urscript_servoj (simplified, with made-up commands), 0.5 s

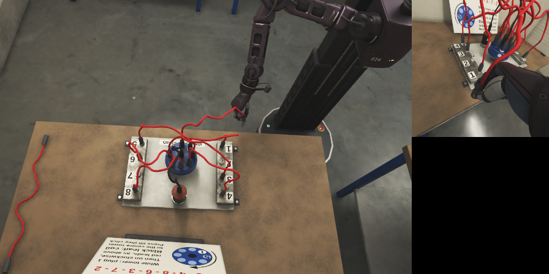R joints 51 110 -101 108 22 -11 119, 286 -513 968, 24 32 -92, 63 -77 -10, 10, tips 10 29 105, 18 52 108, 3 51 109, -8 33 55, -18 33 50. Torso joints 781. Base. Camera 928 -756 2069, -44 7 -90, -1 100 8
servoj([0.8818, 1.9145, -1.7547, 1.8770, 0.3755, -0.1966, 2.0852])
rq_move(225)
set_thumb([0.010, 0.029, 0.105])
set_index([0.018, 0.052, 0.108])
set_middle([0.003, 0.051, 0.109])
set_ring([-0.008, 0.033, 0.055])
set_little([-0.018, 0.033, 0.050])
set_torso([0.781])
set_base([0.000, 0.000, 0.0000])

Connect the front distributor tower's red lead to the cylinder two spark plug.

servoj([0.8306, 1.7348, -1.5565, 1.9198, 0.6368, -0.6790, 2.2095])
rq_move(255)
set_thumb([0.012, 0.054, 0.095])
set_index([0.017, 0.041, 0.105])
set_middle([0.004, 0.038, 0.103])
set_little([-0.018, 0.033, 0.049])
set_base([0.000, 0.000, -0.0001])
